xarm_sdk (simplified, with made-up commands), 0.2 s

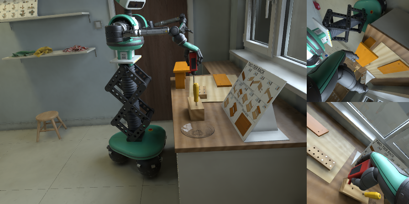R 499 -408 1001, 1 -1 -100, 99 11 1, 35, tips 15 23 124, 22 73 126, 4 73 126, -12 73 121, -27 68 109. L 458 352 1088, 61 -66 -44, 76 35 54, 88, tips 15 5 124, 24 -98 125, 6 -98 125, -10 -40 66, -21 -39 60. Base. Camera 501 -1761 1291, -18 92 -36, 98 16 -9
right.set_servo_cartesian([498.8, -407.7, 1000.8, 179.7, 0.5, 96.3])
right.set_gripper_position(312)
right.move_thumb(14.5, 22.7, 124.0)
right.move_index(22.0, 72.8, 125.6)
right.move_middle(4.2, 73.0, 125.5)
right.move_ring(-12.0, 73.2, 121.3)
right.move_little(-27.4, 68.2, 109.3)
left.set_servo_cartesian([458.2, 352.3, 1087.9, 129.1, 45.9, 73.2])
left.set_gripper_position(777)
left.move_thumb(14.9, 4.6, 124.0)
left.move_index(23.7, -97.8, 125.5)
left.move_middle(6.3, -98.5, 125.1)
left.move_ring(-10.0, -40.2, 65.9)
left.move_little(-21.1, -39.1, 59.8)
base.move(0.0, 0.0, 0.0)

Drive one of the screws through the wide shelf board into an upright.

right.set_servo_cartesian([498.7, -414.1, 998.9, 179.6, 0.1, 96.3])
right.set_gripper_position(177)
right.move_thumb(17.0, 69.9, 101.0)
right.move_index(19.6, 43.3, 114.5)
right.move_middle(4.4, 56.3, 119.2)
right.move_ring(-11.7, 65.6, 119.6)
right.move_little(-27.3, 68.6, 109.3)
left.set_servo_cartesian([458.1, 345.4, 1090.2, 129.3, 45.5, 73.4])
left.set_gripper_position(779)
left.move_thumb(14.7, 5.2, 124.7)
left.move_index(23.2, -97.9, 125.5)
left.move_middle(5.8, -98.6, 125.0)
left.move_ring(-10.1, -40.4, 65.9)
left.move_little(-20.7, -39.1, 59.8)
base.move(0.2, 5.0, -0.1)
